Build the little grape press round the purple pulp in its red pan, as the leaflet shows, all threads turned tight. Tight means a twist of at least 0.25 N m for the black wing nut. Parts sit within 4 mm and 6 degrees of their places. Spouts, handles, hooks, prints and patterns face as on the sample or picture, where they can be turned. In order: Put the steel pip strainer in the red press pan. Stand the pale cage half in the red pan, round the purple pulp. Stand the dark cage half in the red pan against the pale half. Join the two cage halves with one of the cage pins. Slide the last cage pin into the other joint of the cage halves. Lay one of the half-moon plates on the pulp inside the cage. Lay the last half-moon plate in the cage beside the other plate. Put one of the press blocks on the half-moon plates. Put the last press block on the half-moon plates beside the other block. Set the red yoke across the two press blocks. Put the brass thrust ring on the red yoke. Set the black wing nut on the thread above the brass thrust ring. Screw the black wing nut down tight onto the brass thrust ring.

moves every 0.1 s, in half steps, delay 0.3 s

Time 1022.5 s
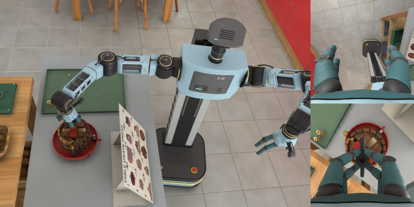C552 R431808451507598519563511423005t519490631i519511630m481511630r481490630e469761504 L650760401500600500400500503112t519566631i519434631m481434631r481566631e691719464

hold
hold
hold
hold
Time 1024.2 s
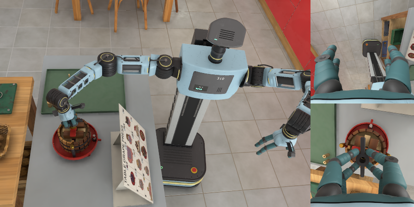C552 R431808452514598515530511405020t519483631i519518631m481518631r481483630e469761505 L650760401500600500400500503112t519566631i519434631m481434631r481566631e691719464

hold
hold
Rm500499500
hold
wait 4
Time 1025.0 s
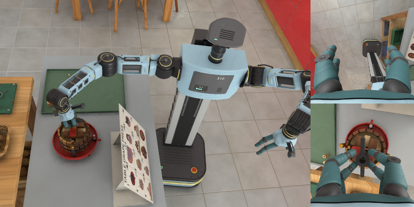C552 R431808451514598516530511405025t518479631i519520631m481520631r481480631e469761504 L650760401500600500400500503112t519566631i519434631m481434631r481566631e691719464

R501482502
R501470497
R500464487494500506500
R498468475487500511500
R494474466481500517500
R494478460477500519500
R496482465481500517500
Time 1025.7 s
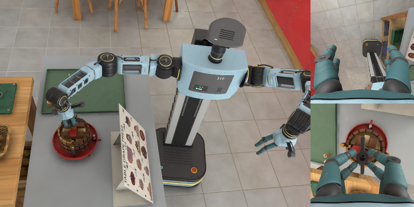C552 R431804450512598514530510405025t518479631i519520631m481520631r481480631e469760504 L650760401500600500400500503112t519566631i519434631m481434631r481566631e691719464

R497486473484500514500
R499492485
hold
hold
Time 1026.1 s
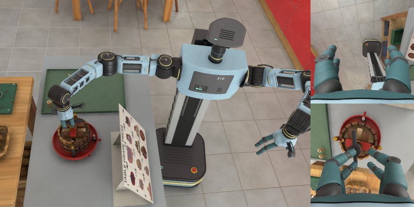C552 R429801444503600504529503404025t518479631i519520631m481520631r481480631e469760505 L650760401500600500400500503112t519566631i519434631m481434631r481566631e691719464

hold
Rt500501501
Rt500506502i500498503m500498502r500502502
Rt500525501i500495506m500496506r500504506
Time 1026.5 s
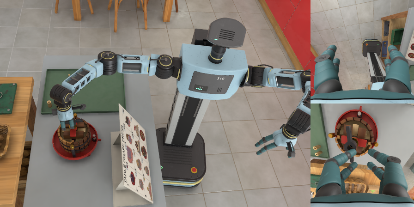C552 R429801442500600501529501404025t518479631i519520631m481520631r481480631e469760506 L650760401500600500400500503112t519566631i519434631m481434631r481566631e691719464

Rt500543494i500493508m500494508r500506508
Rt500547486i500492506m500491506r500509506
Rt501533485i500493503
Rt501525484i500489500
Rt500515489i500491500
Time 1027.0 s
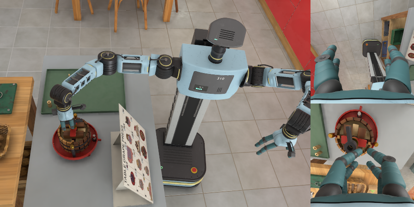C552 R429801442500600501529501404000t518508632i519519638m481517638r481483638e469760506 L650760401500600500400500503112t519566631i519434631m481434631r481566631e691719464

Rt498508494i500486498m500498498r500502498
Rt493499498i500483490m500497490r500503490
Rt488488501i500481476m500501477r500500477
Rt485480503i500486468m500501470r500496470
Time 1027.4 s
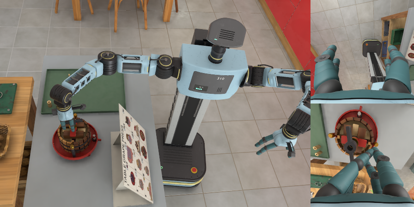C552 R429801442500600501529501404000t518520629i519530641m481511639r481489639e469760506 L650760401500600500400500503112t519566631i519434631m481434631r481566631e691719464

Rt490484502i500492472m500505474r500495474
Rt495491500
Rt498497499i500502494r500499493
Ri500501497r500499497
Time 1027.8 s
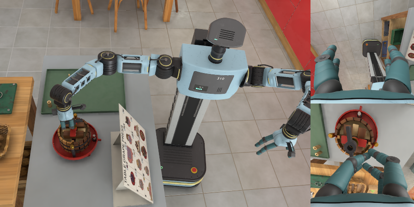C552 R429801442500600501529501404000t507508631i519517626m481508622r481492622e469760506 L650760401500600500400500503112t519566631i519434631m481434631r481566631e691719464

R503500501t499500501i500499497r500499499
R503512503t499500501
R503526503t499501500
R501536504498500501500t499501500i500499499
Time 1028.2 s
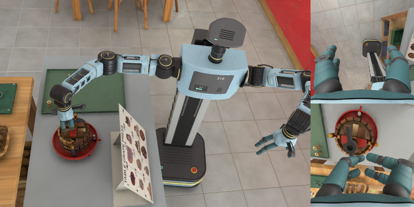C552 R429801442500600501529501404000t502499631i519515608m481512606r481488606e469760506 L650760401500600500400500503112t519566631i519434631m481434631r481566631e691719464

R496538506i500499499
R481530513t499501500
R466518529
R462508560
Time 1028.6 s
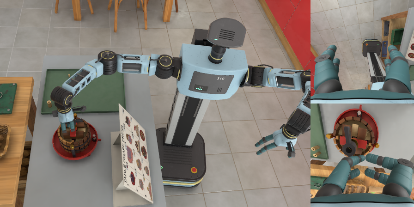C552 R429805442500600500529500404000t502499632i519514606m481513606r481488606e469760507 L650760401500600500400500503112t519566631i519434631m481434631r481566631e691719464

R474502588
R512500598t500498501
R553502589e513482608
R586502546t500496502e515486584
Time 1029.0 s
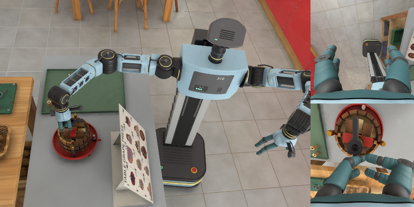C552 R424808449500600500529500404000t501503631i519513605m481513606r481487606e469759511 L650760400500600500400500503112t519566631i519434631m481434631r481566631e691719464

R601502496e508496540
R579500442e494510477
R542500409
R486500407
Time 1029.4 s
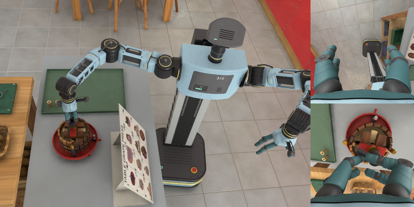C552 R433809459499600499529500404000t501499633i519513605m481513606r481487606e471757526 L650759401500600500400500503112t519566631i519434631m481434631r481566631e691720464

R440500428
R414500478
R408502527t499503498
R438502575t499502499
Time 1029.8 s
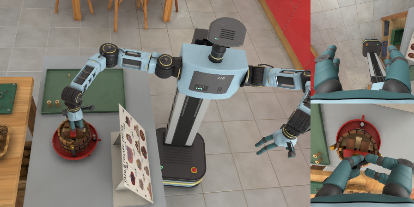C552 R436809446500600500529500404000t502497634i519513605m481513606r481487606e470758517 L650760401500600500400500503112t519566631i519434631m481434631r481566631e691719464

R479502601t499499499
R534500594t499498500
R577500568t499496501
R598500514t499497501
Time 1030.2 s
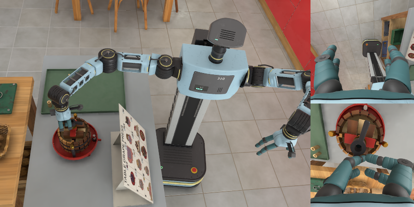C552 R424809449500600500529500404000t501504631i519513605m481513606r481487606e469759510 L650760400500600500400500503112t519566631i519434631m481434631r481566631e692719464

R595502462t499497501
R557502420
R510502403
R455502421
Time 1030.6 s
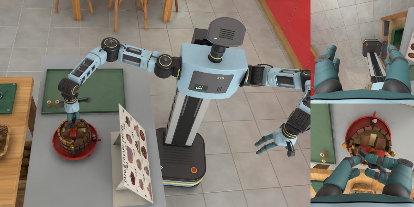C552 R434809458499600500529500404000t501500632i519513605m481513606r481487606e471756525 L650759401500600500400500503112t519566631i519434631m481434631r481566631e691719464

R417502453t500503499
R408502509t500504498
R422500560
R464500596e502490565
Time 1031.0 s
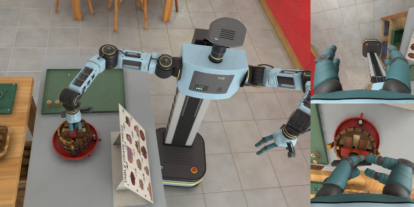C552 R435810445500600500529500404000t501498633i519513605m481513606r481487606e470758515 L650760400500600500400500503112t519566631i519434631m481434631r481566631e691719464

R512500604t499499500e508486599
R564502577t499497502
R595500534t499497502
R598502478t499497501
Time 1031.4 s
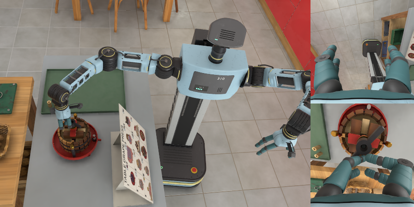C552 R424810452500600500529500404000t502504631i519513605m481513606r481487606e469759512 L650760401500600500400500503112t519566631i519434631m481434631r481566631e692719464

R576500433t500498500
R527500408t500499500
R475502407t500501499
R428502441t500503499
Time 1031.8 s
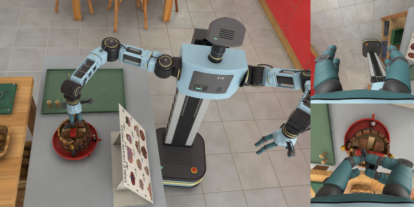C552 R437810455499600500529500404000t501498633i519513605m481513606r481487606e471757524 L650759401500600500400500503112t519566631i519434631m481434631r481566631e691719464

R406502487t500504499
R415500543t499503499
R444500586
R496500601
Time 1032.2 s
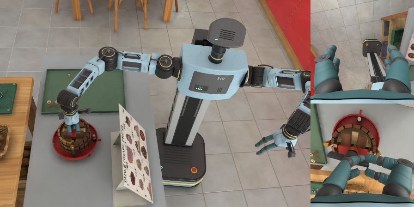C552 R432811444501600500529500404000t501499633i519513605m481513606r481487606e469759512 L650760400500600500400500503112t519566631i519434631m481434631r481566631e691719464

R546502592e512480606
R586502550e513486584
R603502504t500497501e508498546
R592500465t500497501
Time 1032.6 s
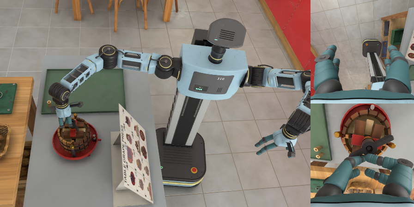C552 R425811457499600500529500404000t501503631i519513605m481513606r481487606e470757520 L650759401500600500400500503112t519566631i519434631m481434631r481566631e691719464

R566500447
R538500457
R517500475t500501499
Rt500502499
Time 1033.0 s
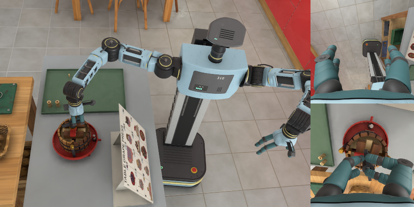C552 R439812455499600500529500404000t501498633i519513605m481513606r481487606e471757525 L650760401500600500400500503112t519566631i519434631m481434631r481566631e691719464

hold
Rt500503499
hold
Rt500503499
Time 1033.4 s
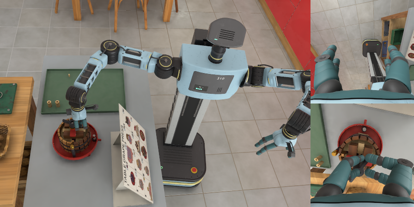C552 R441812451500600500529500404000t501498633i519513605m481513606r481487606e471757522 L650760401500600500400500503112t519566631i519434631m481434631r481566631e691719464

hold
Rt500503499
R503496501
hold
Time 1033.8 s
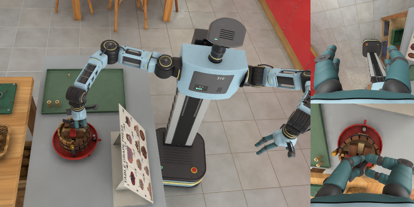C552 R441812451500600500529500404000t501500632i519513605m481513606r481487606e471757522 L650760401500600500400500503112t519566631i519434631m481434631r481566631e691719464

R502498499
hold
hold
hold
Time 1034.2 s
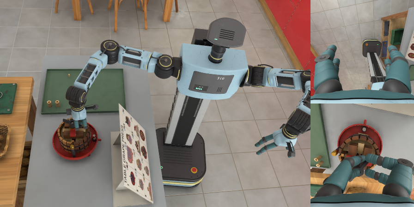C552 R441812451500600500529500404000t501501632i519513605m481513606r481487606e471757522 L650760401500600500400500503112t519566631i519434631m481434631r481566631e691719464

R502498499
R501498496t500501499
R501498491
R500498487
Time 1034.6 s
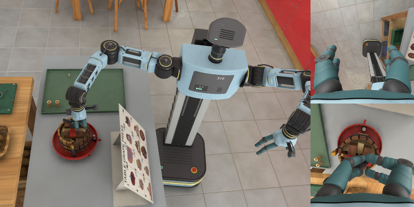C552 R441812451500600500529500404000t501501632i519513605m481513606r481487606e471757522 L650760401500600500400500503112t519566631i519434631m481434631r481566631e691719464

R499498485t499500500
R499498485t499501500
R498498488t499501500
R498498488
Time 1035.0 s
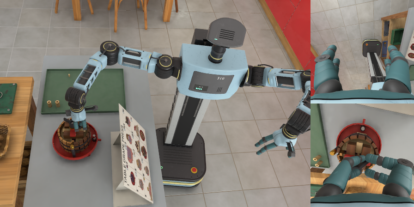C552 R441812449500600500529500404000t501501632i519513605m481513606r481487606e470758520 L650760401500600500400500503112t519566631i519434631m481434631r481566631e691719464

R496498489
R493498487t500501499
R493500487500500500500t500500499
R493500487t500501499
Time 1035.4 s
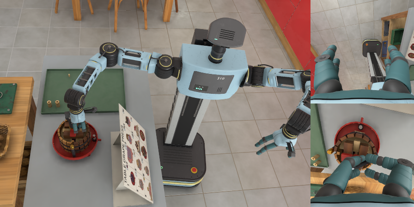C552 R440812447500600500529500404000t501500633i519513605m481513606r481487606e470758518 L650760401500600500400500503112t519566631i519434631m481434631r481566631e691719464

R492498490
R492498490
R490498491
R490498491
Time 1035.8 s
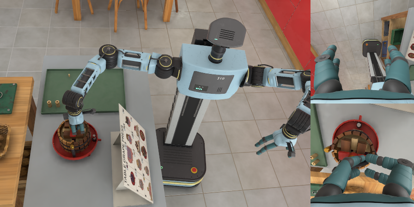C552 R439812445500600500529500404000t501500632i519513605m481513606r481487606e470759515 L650760401500600500400500503112t519566631i519434631m481434631r481566631e691719464

R489498493
R489498493
R487498494t499502499
R485498493
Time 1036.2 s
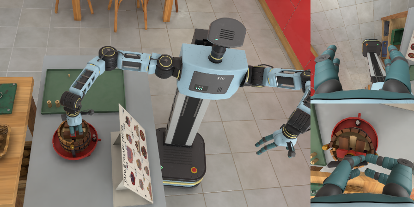C552 R437812443500600500529500404000t502500632i519513605m481513606r481487606e469759513 L650760401500600500400500503112t519566631i519434631m481434631r481566631e691719464

R483498493
R483500493t498503498
R483500495
Rt497504497
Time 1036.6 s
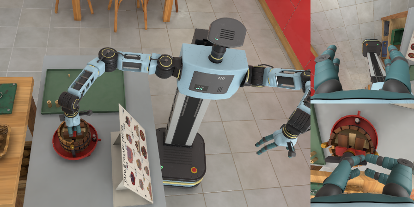C552 R435812442501600500529500404000t503499633i519513605m481513606r481487606e469760510 L651760401500600500400500503112t519566631i519434631m481434631r481566631e691719464

hold
Rt496504497
Rt496504497
hold
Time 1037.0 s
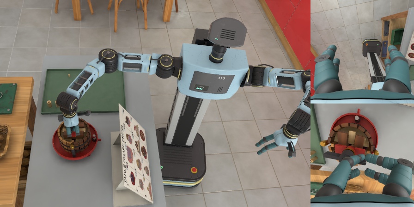C552 R434812442501600500529500404000t504499633i519513605m481513606r481487606e469760509 L651760401500600500400500503112t519566631i519434631m481434631r481566631e691719464

Rt495505497
R501502502
R510500505t495504496
R513488508t495502497
R512468509t495502497
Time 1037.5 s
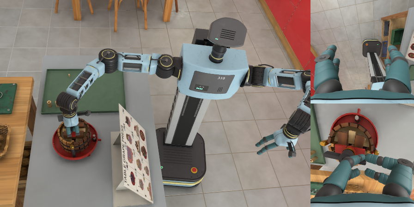C552 R434812442501600500529500404000t503500634i519513605m481513606r481487606e469760509 L651760401500600500400500503112t519566631i519434631m481434631r481566631e691719464

R520442514t498499500
R531422521t500497500
R542418529t501500499
R551426535t501497500
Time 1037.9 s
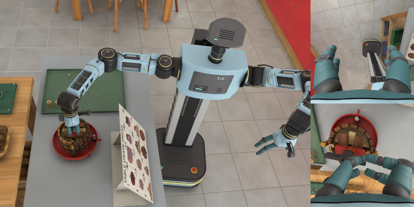C552 R435810442500600500529500404000t500504632i519513605m481513606r481487606e469759512 L650760400500600500400500503112t519566631i519434631m481434631r481566631e691719464

R546442533500500500500
R537460525
R523476517
hold
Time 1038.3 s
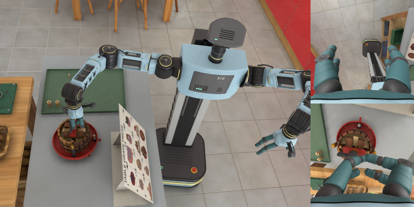C552 R441797446500600500529500404000t501502632i519513605m481513606r481487606e470758517 L650760401500600500400500503112t519566631i519434631m481434631r481566631e691719464

hold
hold
hold
hold
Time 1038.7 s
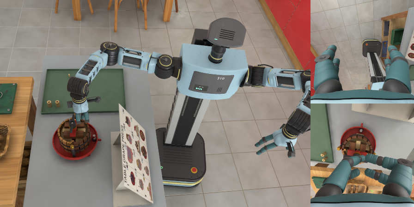C552 R445794449499600500529500404000t501500632i519513605m481513606r481487606e470757519 L650760401500600500400500503112t519566631i519434631m481434631r481566631e691719464

hold
R503498503
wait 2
Rt500498501i500500501m500501501r500499501
Rt504485505i500508512m500509512r500491512
Rt508464506i500527524m500528524r500472524
Rt512450502i500545524m500545524r500455524
Rt512452496i500541515m500541515r500459515
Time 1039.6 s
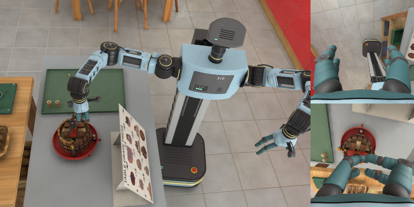C552 R445794449500600500529500404001t502497633i519514608m481514608r481486608e470757519 L650760401500600500400500503112t519566631i519434631m481434631r481566631e691719464

Rt508467494
Rt505481494i500516499m500516499r500484499
Rt503492497
hold
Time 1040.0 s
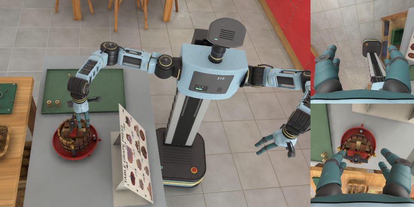C552 R445794449500600500529500404099t515442634i519558632m481558632r481442632e470757519 L650760401500600500400500503112t519566631i519434631m481434631r481566631e691719464

Ri500502500
hold
hold
hold
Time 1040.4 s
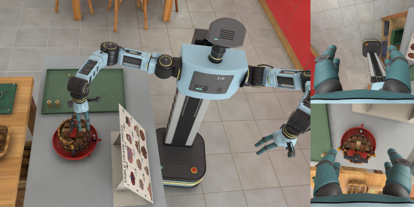C552 R445794449500600500529500404112t518434631i519565631m481565631r481434631e470757519 L650760401500600500400500503112t519566631i519434631m481434631r481566631e691719464

hold
hold
hold
hold
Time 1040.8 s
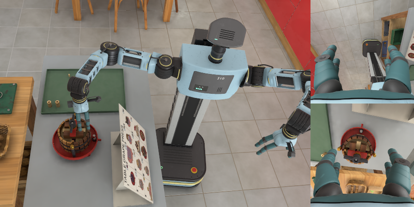C552 R445794449500600500529500404112t518434631i519566631m481566631r481434631e470757519 L650760401500600500400500503112t519566631i519434631m481434631r481566631e691719464

hold
hold
hold
hold
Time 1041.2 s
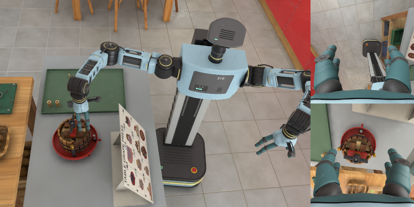C552 R445794449500600500529500404112t518434631i519566631m481566631r481434631e470757519 L650760401500600500400500503112t519566631i519434631m481434631r481566631e691719464

done
